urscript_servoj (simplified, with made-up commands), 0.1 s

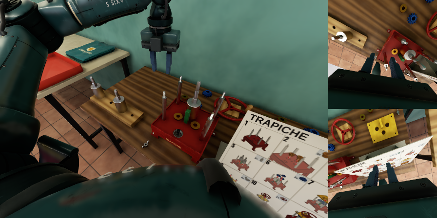R joints 149 80 -116 128 -75 104 -113, 334 -342 346, 23 -8 -97, -34 -94 0, 24. L joints 107 37 -89 91 -76 100 -124, 483 170 312, 0 -1 -100, 2 -100 1, 42. Torso joints 327. Base. Head 19 47. Camera 104 27 534, 64 23 -74, 33 -94 0
right: servoj([2.5995, 1.3948, -2.0227, 2.2319, -1.3171, 1.8111, -1.9778])
right: rq_move(200)
left: servoj([1.8694, 0.6508, -1.5576, 1.5837, -1.3276, 1.7515, -2.1651])
left: rq_move(157)
set_torso([0.327])
set_base([0.000, 0.000, 0.0000])
set_head([0.3403, 0.8277])

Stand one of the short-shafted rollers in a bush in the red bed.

left: servoj([1.8535, 0.7728, -1.5680, 1.5995, -1.3629, 1.7593, -2.1754])
